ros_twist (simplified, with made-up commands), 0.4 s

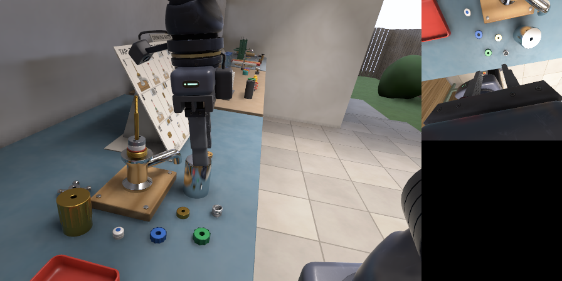R 327 -163 1026, -15 2 -99, -15 -99 0, 46. Camera 353 172 1194, -10 -90 -42, -99 6 11

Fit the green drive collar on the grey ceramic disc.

twist: {linear: {x: -0.028, y: 0.026, z: -0.227}, angular: {x: -0.06, y: -0.30, z: -0.23}}
gripper: {position: 0.046}
